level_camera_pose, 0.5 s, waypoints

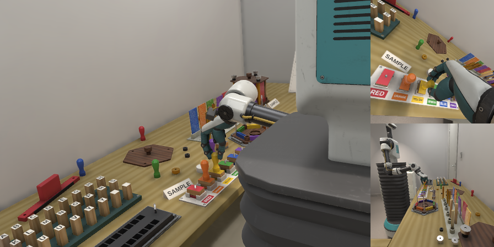R 44 461 1055, -1 100 0, -66 0 75, 13, tips 10 31 123, 25 58 125, 7 61 125, -10 42 56, -22 42 51. Base. Camera 546, -3 32 95, 99 10 0
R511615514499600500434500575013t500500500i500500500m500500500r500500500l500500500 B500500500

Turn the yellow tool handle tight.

R511615514499600500421500561000t514524491i497489496m498486494r500501499
